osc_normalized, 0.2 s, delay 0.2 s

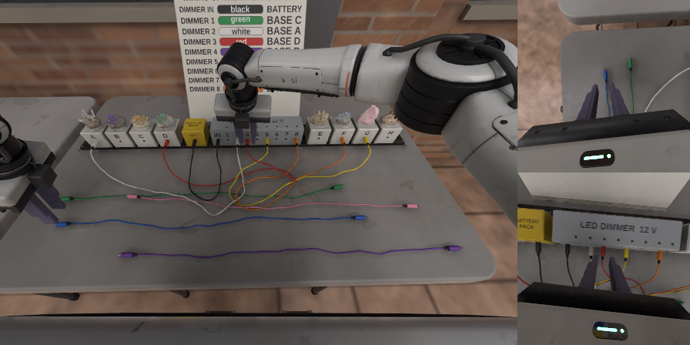R 597 35 84, 30 -1 -95, -5 -100 -1, 26. L 353 473 81, -5 29 -95, 99 14 -1, 26. Base. Head 0 53. Camera 145 0 505, 61 0 -79, 0 -100 0

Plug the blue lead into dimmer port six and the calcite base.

[-0.131, -0.140, 0.052, 0.013, 0.013, -0.231, 0.60, 0.000, 0.000, 0.000, 0.000, 0.000, 0.000, 0.60, 0.000, 0.000, 0.000, 0.000, 0.000]
